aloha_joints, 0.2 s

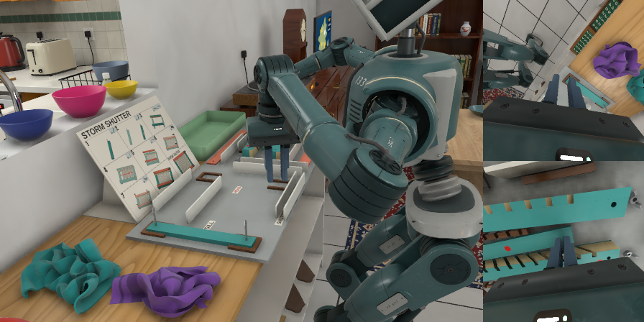R joints 104 58 -125 85 -80 68 19, 492 -393 56, 0 0 -100, -7 100 0, 5. L joints 110 90 -80 137 -66 110 -14, 256 330 254, 0 0 -100, 91 41 0, 18. Torso joints 307. Base. Camera 44 1078 616, 33 -86 -39, -94 -34 -5
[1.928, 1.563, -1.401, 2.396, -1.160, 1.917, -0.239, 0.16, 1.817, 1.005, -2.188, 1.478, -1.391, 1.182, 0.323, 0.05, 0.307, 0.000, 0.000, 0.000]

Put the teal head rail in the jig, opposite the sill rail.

[1.928, 1.565, -1.401, 2.396, -1.160, 1.917, -0.240, 0.16, 1.831, 1.010, -2.184, 1.485, -1.391, 1.198, 0.325, 0.00, 0.307, 0.000, 0.000, 0.000]
